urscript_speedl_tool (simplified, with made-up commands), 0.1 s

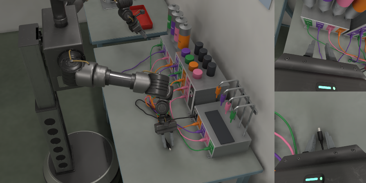R 158 1403 1017, 16 82 -55, -96 -1 -29, 31. L 38 1201 1733, 56 82 13, 23 0 -97, 34. Base. Camera 1420, 0 70 71, 100 1 0

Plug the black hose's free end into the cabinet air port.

right: speedl(in_tool([0.004, -0.002, 0.002, 0.00, 0.00, 0.00]), a=5)
right: rq_move(254)
left: speedl(in_tool([0.000, 0.000, 0.000, 0.00, 0.00, 0.00]), a=5)
left: rq_move(177)
set_base([0.000, 0.000, 0.00])
